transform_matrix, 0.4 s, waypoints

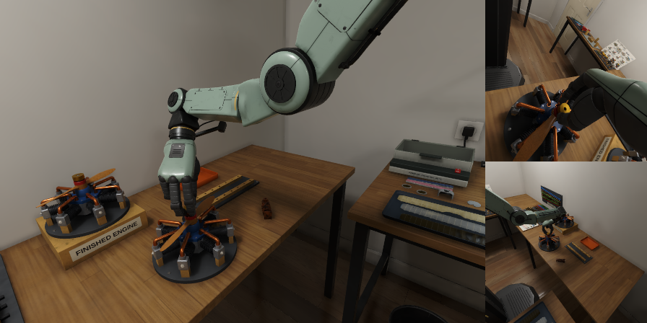R 581 66 140, 1 1 -100, -59 81 0, 20, tips 20 35 148, 31 73 150, 8 75 149, -13 52 67. Base. Camera 109 380 475, 62 -69 -38, -76 -65 -5
matrix: -0.810 -0.586 0.010 0.581 -0.586 0.811 0.011 0.066 -0.014 0.003 -1.000 0.140; gripper: 0.020; thumb: 0.020 0.035 0.148; index: 0.031 0.073 0.150; middle: 0.008 0.075 0.149; ring: -0.013 0.052 0.067
base: 0.000 0.000 0.000

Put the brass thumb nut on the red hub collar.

matrix: -0.945 -0.327 0.011 0.581 -0.327 0.945 0.007 0.066 -0.013 0.003 -1.000 0.139; gripper: 0.005; thumb: 0.021 0.052 0.143; index: 0.029 0.066 0.148; middle: 0.008 0.067 0.145
